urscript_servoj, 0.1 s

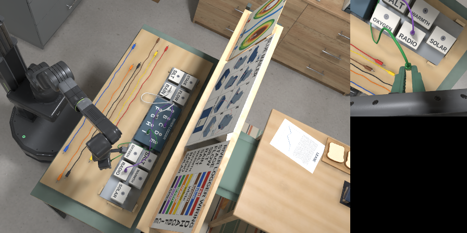R joints 24 42 32 6 102 -58, 621 -292 198, 10 7 -99, 58 -81 0, 11. Torso joints 305. Base. Camera 859 -644 1667, -4 43 -90, 90 41 16
servoj([0.4136, 0.7391, 0.5544, 0.1062, 1.7815, -1.0065])
rq_move(230)
set_torso([0.305])
set_base([0.000, 0.000, 0.0000])

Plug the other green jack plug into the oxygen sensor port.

servoj([0.3978, 0.6567, 0.6857, 0.2042, 1.6160, -0.8216])
rq_move(255)
set_base([0.000, 0.000, -0.0003])
